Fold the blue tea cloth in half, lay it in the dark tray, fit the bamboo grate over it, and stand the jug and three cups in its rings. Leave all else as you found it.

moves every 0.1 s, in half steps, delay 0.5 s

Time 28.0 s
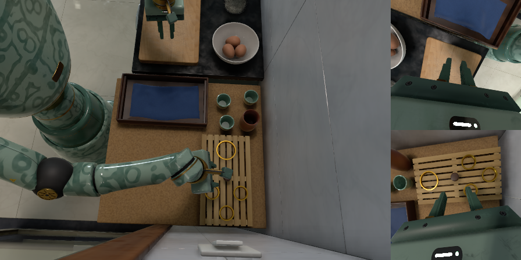C572 R526709279544590503509499400046e429662269 L487692390501599484400500492022e445661453

Re510540491 Le528510511
Re513540493 Le527510509
R501500502e513540493 Le527508509
Re515540494 Le527508509
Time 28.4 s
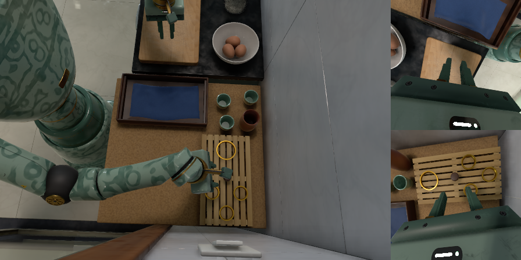C572 R525709279544590503509499400046e430669267 L487691390501599484400500492022e449663455

R498500501e515540494 Le527510507
Re515534494 Le524508506
R500500500e514528496 Le520506505
Re512522497 L499500498e515506502
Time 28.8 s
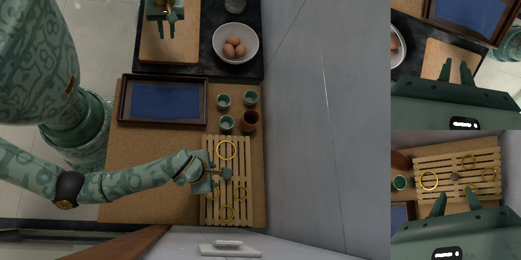C572 R525709279544590503509499400046e433680265 L487691390501599484400500492022e457666458

Re510518497 Le513506503
hold
R498502501e506512498 L498502501e507504502
hold
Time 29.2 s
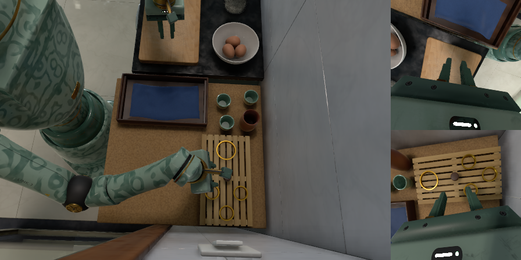C572 R525709279544590503509499400046e436688263 L487691390501599484400500492022e462668459

hold
hold
hold
hold
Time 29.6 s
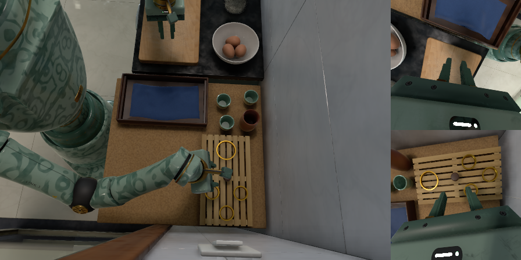C572 R526709279544590503509499400046e437691263 L487691390501599484400500492022e464668460

hold
R525520500500504508500
R548540502500508516500
R553550505500508516500
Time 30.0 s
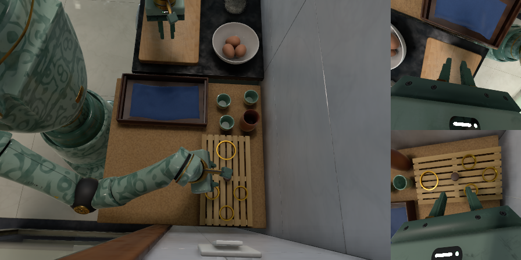C572 R525710279544590503509499400046e438691263 L487692390501599484400500492022e464669460

R544554503501506512500
R533554500
R523548500
R512530499498500499500
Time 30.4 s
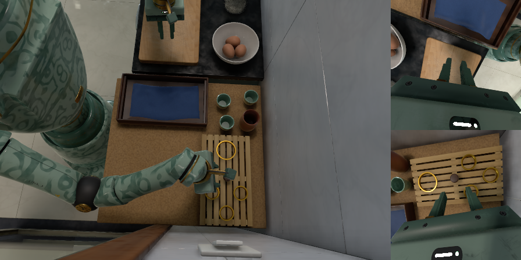C572 R529713279540592503507500400046e439690264 L487692390501599484400500492022e464669460

hold
hold
R498500501500500500460
R500500500500500500460
